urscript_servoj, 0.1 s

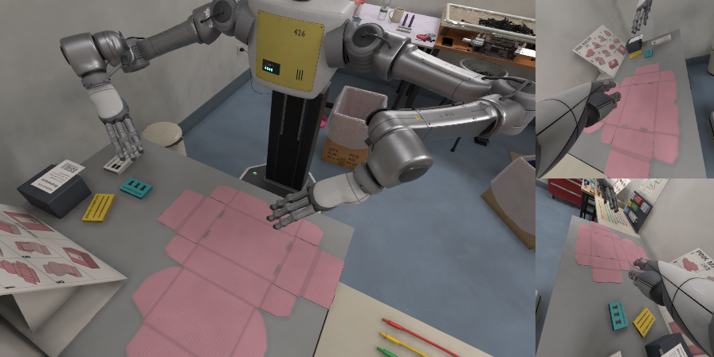R joints 32 60 -13 120 87 -83 -3, 566 -279 965, -8 6 -99, 58 82 0, 39, tips 31 105 101, 29 155 105, 5 165 110, -19 156 105. L joints 53 82 -49 121 101 -53 -6, 567 283 965, -8 -6 -99, -58 82 0, 39, tips 31 -105 101, 29 -155 105, 5 -166 110, -19 -156 105. Torso joints 673. Base. Camera 967 309 1484, -63 -25 -74, -43 90 6
servoj([0.5642, 1.0392, -0.2213, 2.1005, 1.5173, -1.4399, -0.0504]) # right
rq_move(159) # right
set_thumb([0.031, 0.105, 0.101]) # right
set_index([0.029, 0.155, 0.105]) # right
set_middle([0.005, 0.165, 0.110]) # right
set_ring([-0.019, 0.156, 0.105]) # right
servoj([0.9256, 1.4357, -0.8588, 2.1055, 1.7580, -0.9264, -0.0967]) # left
rq_move(159) # left
set_thumb([0.031, -0.105, 0.101]) # left
set_index([0.029, -0.155, 0.105]) # left
set_middle([0.005, -0.166, 0.110]) # left
set_ring([-0.019, -0.156, 0.105]) # left
set_torso([0.673])
set_base([0.000, 0.000, 0.0000])

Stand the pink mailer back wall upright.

servoj([0.5647, 1.0383, -0.2225, 2.0970, 1.5169, -1.4400, -0.0527]) # right
set_thumb([0.030, 0.104, 0.101]) # right
servoj([0.9271, 1.4329, -0.8598, 2.1033, 1.7569, -0.9277, -0.0962]) # left
rq_move(158) # left
set_base([-0.024, 0.051, -0.0430])
